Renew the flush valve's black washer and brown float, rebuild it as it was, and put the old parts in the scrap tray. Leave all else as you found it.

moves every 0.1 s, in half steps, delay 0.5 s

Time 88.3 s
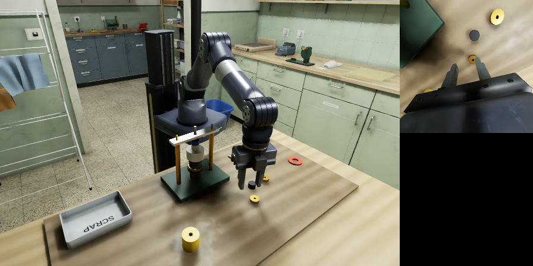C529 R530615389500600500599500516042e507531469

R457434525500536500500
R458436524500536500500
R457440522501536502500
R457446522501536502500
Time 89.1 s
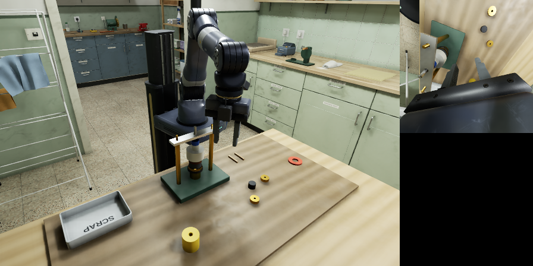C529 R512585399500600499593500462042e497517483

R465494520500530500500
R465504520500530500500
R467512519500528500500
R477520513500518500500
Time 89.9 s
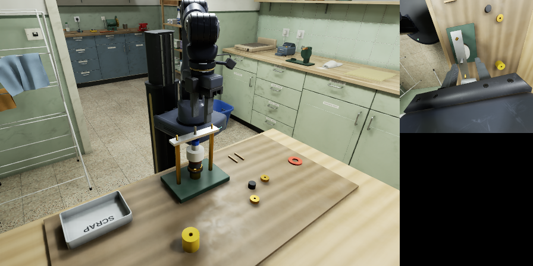C529 R495575409500600499563499422042e490510494

hold
hold
hold
R498512501
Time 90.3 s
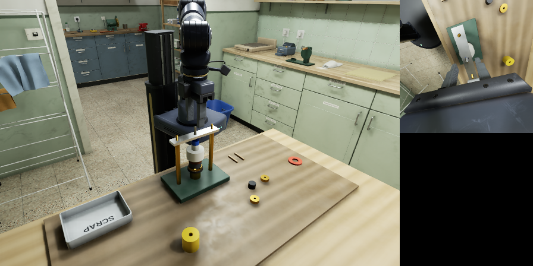C529 R493579410500600499557499418042e490510494

R498526501
R498536501
R499540498
R500536500
R500524500
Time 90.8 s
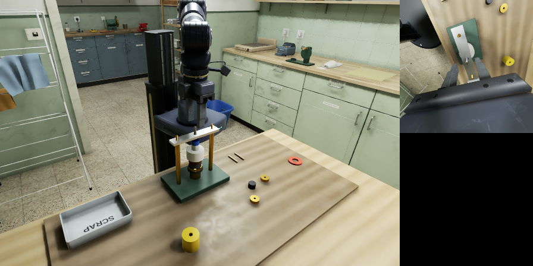C529 R493580410500600499557499418042e490510494

R499510503
R498502501
hold
R500500500500500500477
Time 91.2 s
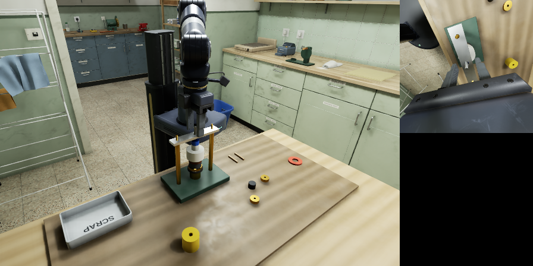C529 R493588409500600500557500418042e490511492

hold
R501498502
hold
hold
hold
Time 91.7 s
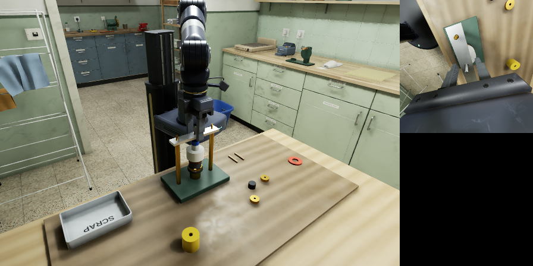C529 R493589409500600500557500418042e490511492

hold
hold
R498482501
R500464500
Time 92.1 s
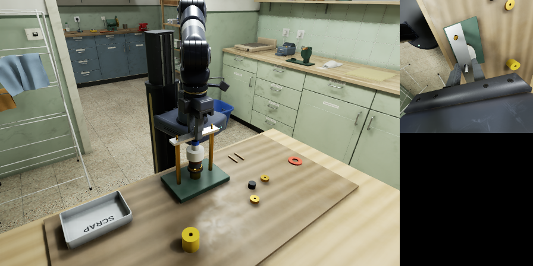C529 R493589409500600500557500418028e490511492

R501450502
R501448502
R502450496
R506458490
R518472478
R527488466
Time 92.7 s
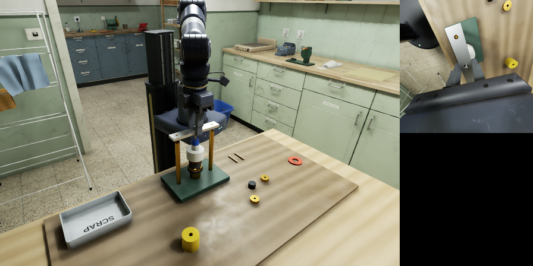C529 R493583409500600500557500418028e490510493

R529506462
R526520464
R527548463
R529576462
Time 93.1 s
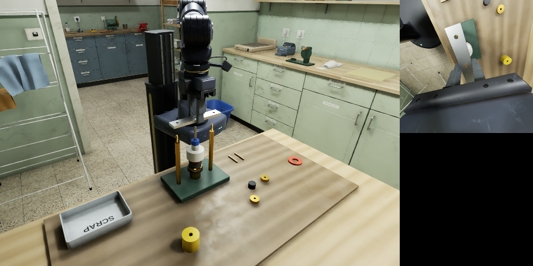C529 R495574407500600500557500418028e490511491

R525592467
R521598472
R518600476
R519602477
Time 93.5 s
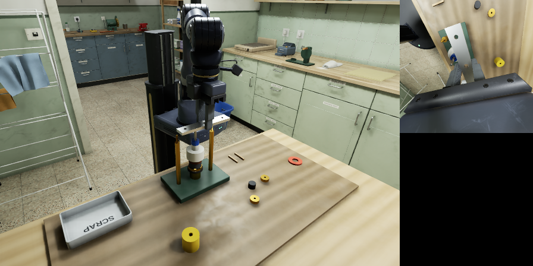C529 R501579398500600500557500418028e493517483

R518602478
R516600479
R513586483
R511572487
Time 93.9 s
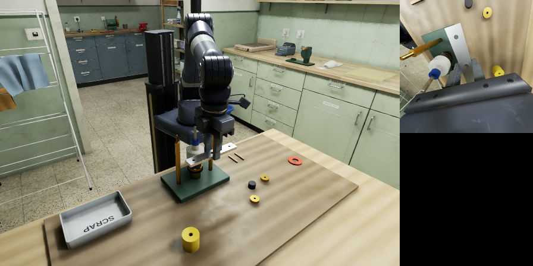C529 R506601391500600500557500418028e496524474

R505552493
R502534499
R499516503
R499504503500500500514
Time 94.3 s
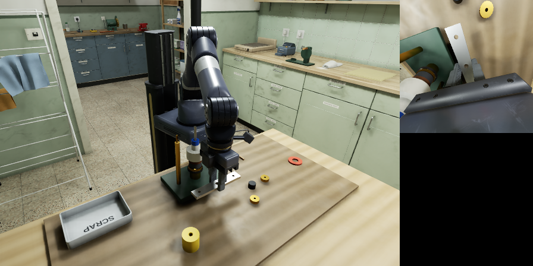C529 R510623387500600500557500418028e498533465

hold
hold
hold
hold
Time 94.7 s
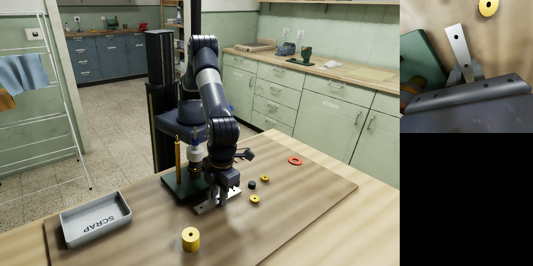C529 R511632386500600500557500418028e499537462

hold
R499482503
R499464503501504497496
R498440504503514494500
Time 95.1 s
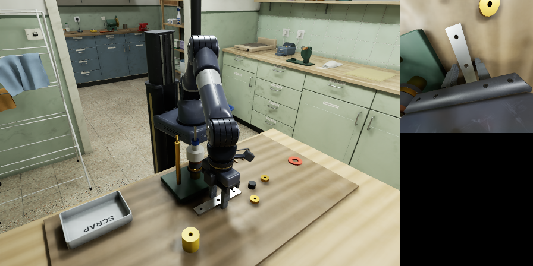C529 R511632386500600500557500418042e499537462

R495426507506522490500
R493418511507528489500
R494416513506532487500
R495416512505532485500
R494416510505532485500
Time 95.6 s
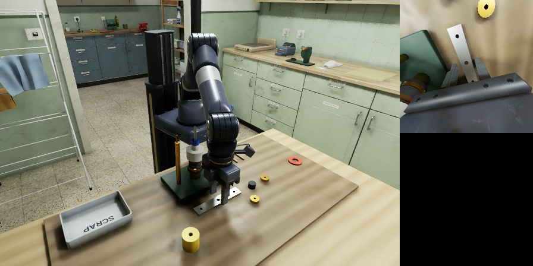C529 R511624386502600501553500415038e498535464

R495418512504532484500
R494424513504530484500
R492430514503530485500
R494438513503530485500
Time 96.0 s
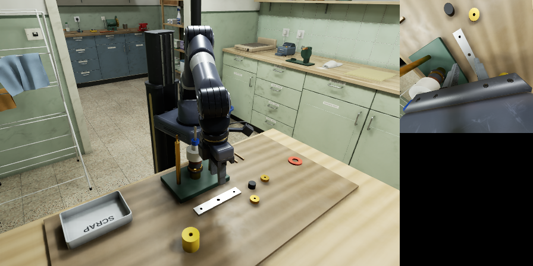C529 R509607388513599504533499406038e494529468

R492444514500532484500
R490454515500532484500
R488458519500532484500
R488464519498530485500
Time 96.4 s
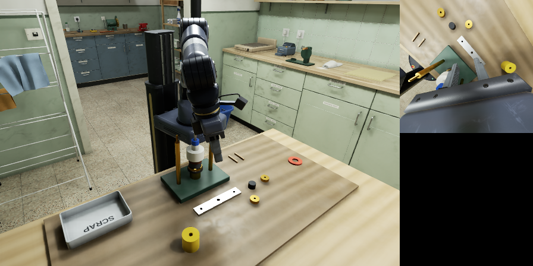C529 R508590390525597502510500401038e490524473

R488470519495530484500
R487476517495530484500
R485482518495532487500
R486486520494532485500
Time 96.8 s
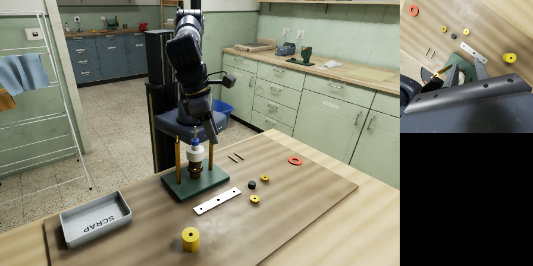C529 R506579394536593495486500401038e487518481

R485490522494532485500
R483494523492532486500
R482496522490530487500
R482496522491530489500
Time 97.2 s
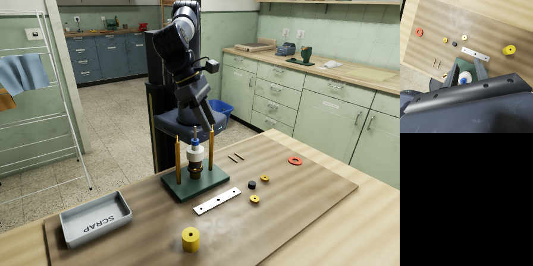C529 R503574397544588482463500407038e484511491

R482498522491530489500
R484500521489530488500
R484504521489530488500
R484510521490530490500
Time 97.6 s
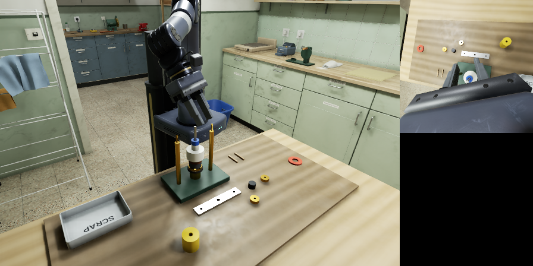C529 R500572402547581466442500419038e483506504

R487518514493520495500
R495524507496510498500
R499516503
R500506500500502500500
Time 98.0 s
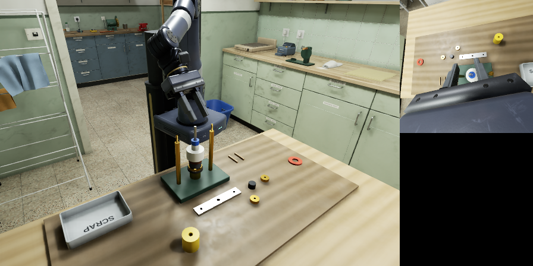C529 R496573406544574449425500434038e484503515

hold
R501500502
hold
hold
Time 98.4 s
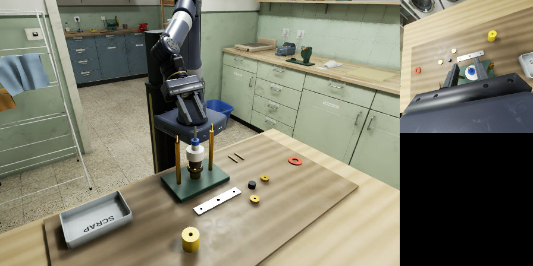C529 R494577408541570442418500442038e485502519

hold
R500510500
R500524500
R499542498
R499552498
R499552498
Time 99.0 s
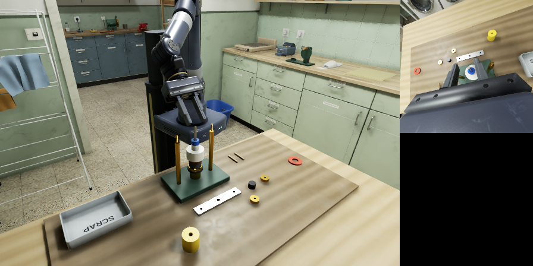C529 R494577408541571442418500443038e485502519

R501544497
R500534500
R500520500
R501510502
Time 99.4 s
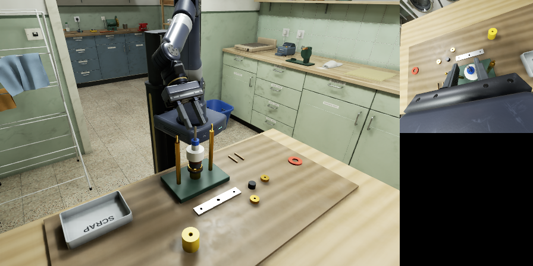C529 R494584408541571442418500443038e484503515

hold
hold
R500498500500500500477
hold
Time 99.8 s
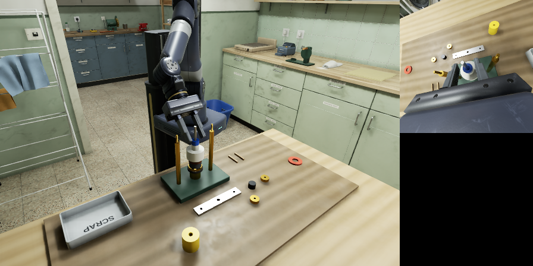C529 R494592408541571442418500443038e483504511

R498500501
hold
hold
hold
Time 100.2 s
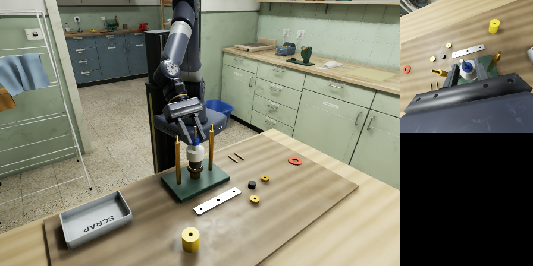C529 R494593408541571442418500443037e483504511

R500484500
R500464500
R501438502
R500424500
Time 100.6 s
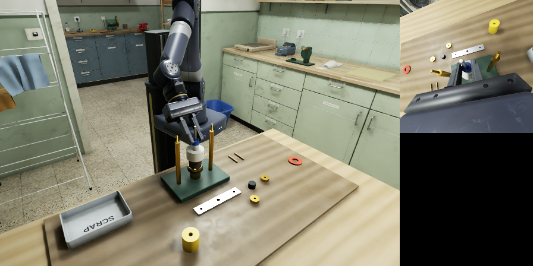C529 R494593408541571442418500443023e483504511

R498428501
R496440498
R485458490
R470474480
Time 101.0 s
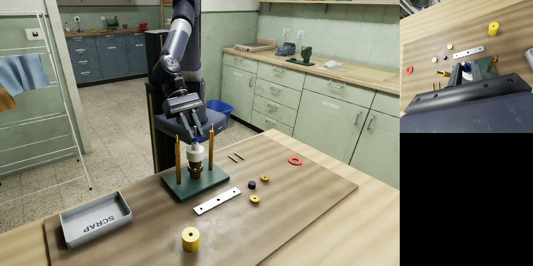C529 R494586408541571442418500443023e484503515

R450488466
R438498457
R435512455
R437526458
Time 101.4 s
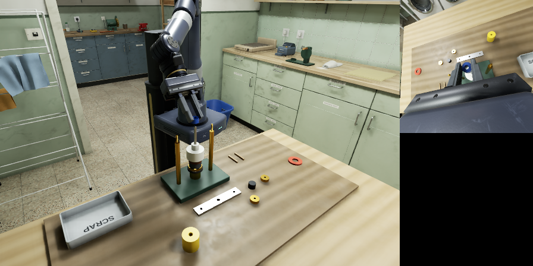C529 R493573407541571442418500443023e485502519

R444550463
R454574469
R463590475
R473596481
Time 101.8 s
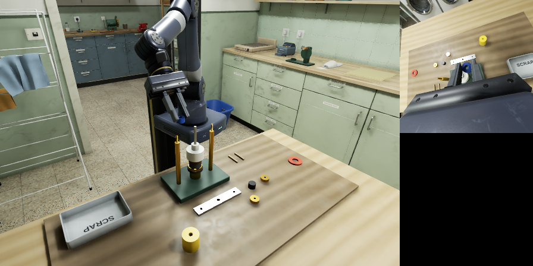C529 R480572399541571442418500443023e480504510

R479600487
R485600490
R486600492
R486600492
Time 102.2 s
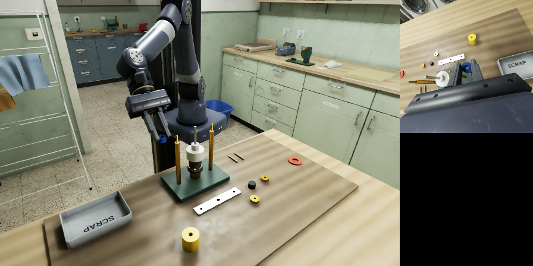C529 R470587391541571442418500443023e474510497

R487590494
R490576494
R496556498
R500534500
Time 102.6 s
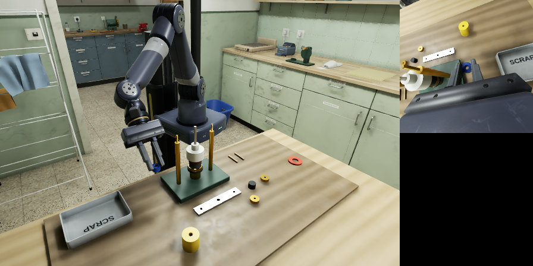C529 R466609389541571442418500443023e468517485

R501516502
R501508502500500500515
R501502502
hold
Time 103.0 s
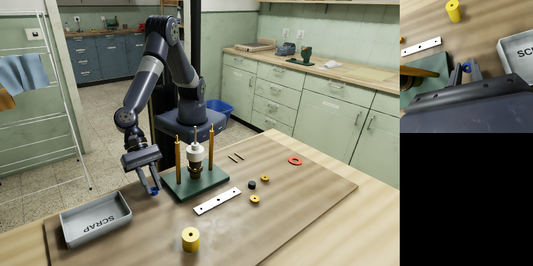C529 R464627387541571442418500443023e464525476

hold
hold
hold
R501482502
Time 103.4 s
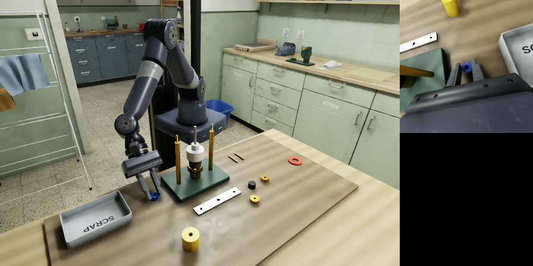C529 R464629387541571442418500443034e463527475

R502468508
R506460522
R510460541
R517458562
R524460578
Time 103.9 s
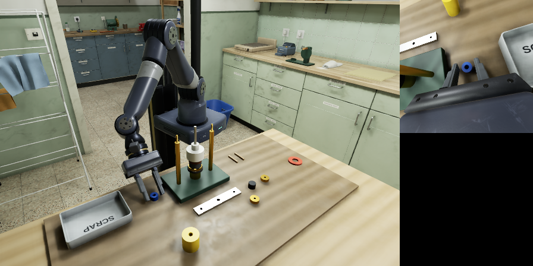C529 R464628387541571442418500443038e463526476

R532454579
R539446575
R549440564
R556438553
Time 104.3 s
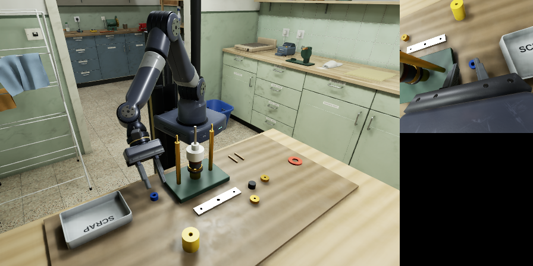C529 R466619396540571442418500443038e466518485

R556442541
R553450527
R547464505
R544480484
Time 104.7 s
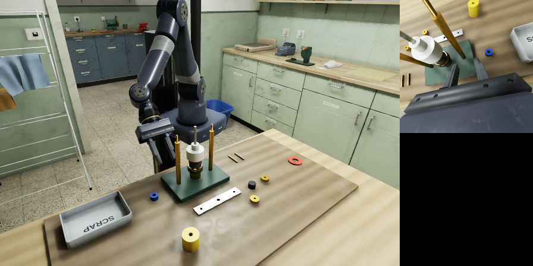C529 R474608412540570442418500443038e474508502

R538494466
R535504457
R527506463
R517504474
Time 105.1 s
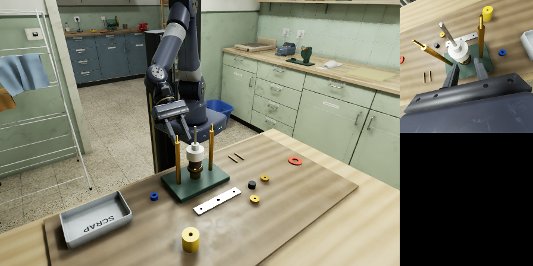C529 R486597417540571442418500443038e482503514

R507500489
hold
hold
R500500500500500500479
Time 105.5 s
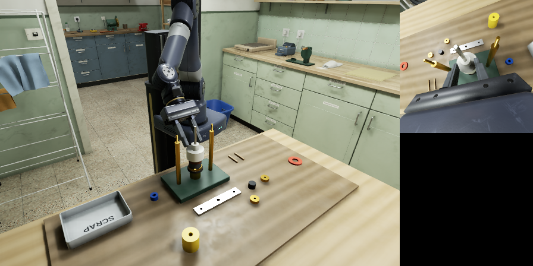C529 R493598409541571442418500443038e483504509

hold
hold
hold
hold
hold
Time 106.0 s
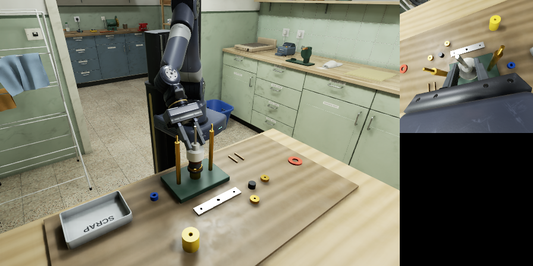C529 R494598408541571442418500443038e483505508

hold
hold
R498482501
R498462501
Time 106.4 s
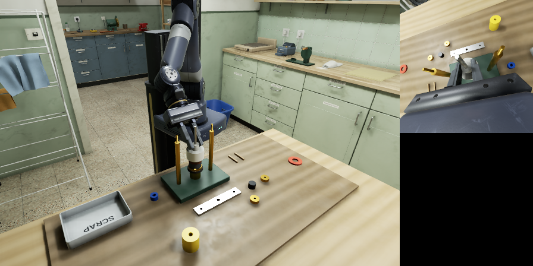C529 R494598408541571442418500443023e483505508

R501440502
R500426500
R500416500
R500414500
R500420500
R500428500
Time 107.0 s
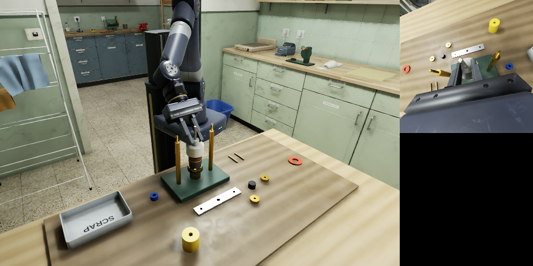C529 R494590408541571442418500443023e484503512

R496446493
R489464481
R475482461
R459494441
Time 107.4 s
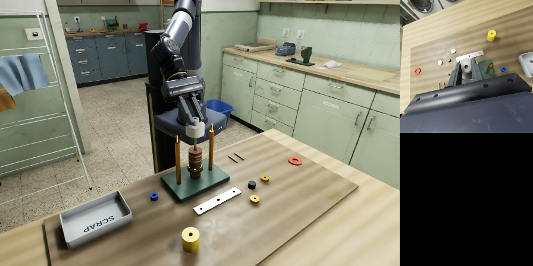C529 R494572408540571442418500443023e485502520

R450502425
R447508420
R448524422
R453544430
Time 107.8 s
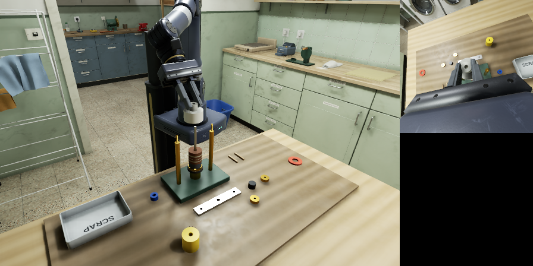C529 R491564404541571442418500443023e484502518

R463566443
R470580455
R478584469498500501500
R485584478
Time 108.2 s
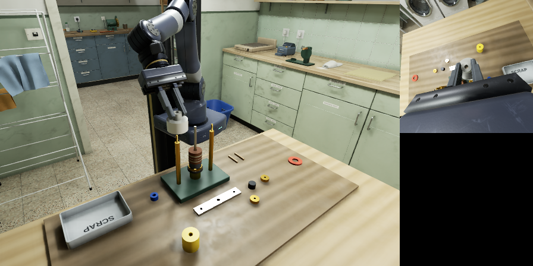C529 R480566387541571443418501442023e478508501

R487590482
R488594484
R490596487
R494592490
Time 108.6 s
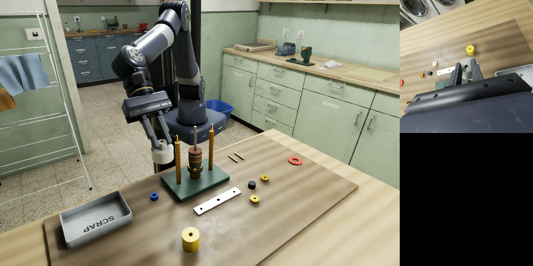C529 R473583376541571442418500442023e473515487

R497584495
R500572500
R499552503
R501532502
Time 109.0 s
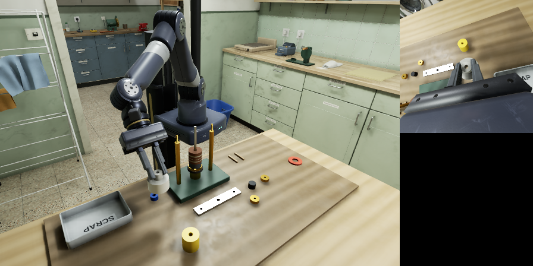C529 R470603372541571442418500442023e470522478

R501516502
R501508502500500500515
hold
hold
